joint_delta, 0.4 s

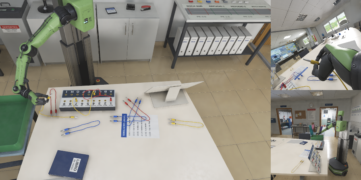R joints -19 61 45 68 119, 370 -553 236, 54 76 -37, 84 -46 29, 1, tips 18 35 106, 19 57 107, 7 46 63, -10 43 56. Torso joints 790. Base. Camera 1279 -783 1358, -39 50 -77, 72 68 8

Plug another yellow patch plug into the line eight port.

R509573472670536499t503520488i504481487m500500500r500499501 B500500500
